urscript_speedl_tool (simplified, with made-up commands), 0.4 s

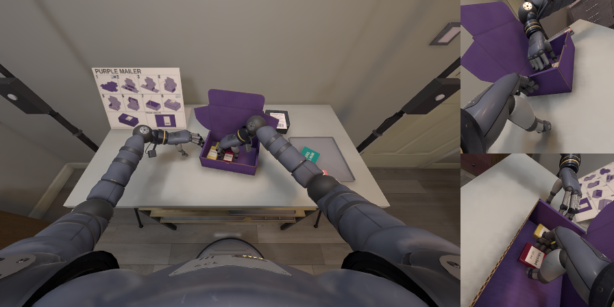R -11 604 410, -2 99 -10, -98 0 20, 45, tips 15 15 124, 21 75 126, 4 75 125, -13 74 122, -28 72 109. L -171 587 438, 38 92 4, -88 37 -31, 78, tips 15 -1 125, 21 -93 126, 4 -93 125, -12 -94 121, -28 -95 107. Base. Head 0 54. Camera 920, 0 81 58, 100 0 0

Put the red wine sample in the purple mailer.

right: speedl(in_tool([0.001, -0.002, 0.001, 0.00, 0.00, 0.00]), a=5)
right: rq_move(111)
right: set_thumb([0.000, -0.018, 0.001])
right: set_index([0.000, 0.017, 0.000])
right: set_middle([0.000, 0.017, 0.000])
right: set_ring([0.000, 0.017, 0.000])
right: set_little([0.001, 0.020, 0.000])
left: speedl(in_tool([0.000, 0.000, 0.000, 0.00, 0.00, 0.00]), a=5)
left: rq_move(49)
left: set_thumb([0.000, 0.000, 0.000])
left: set_index([0.000, 0.000, 0.000])
left: set_middle([0.000, 0.000, 0.000])
left: set_ring([0.000, 0.000, 0.000])
left: set_little([0.000, 0.000, 0.000])
set_base([0.000, 0.000, 0.000])
set_head([0.00, 0.00])
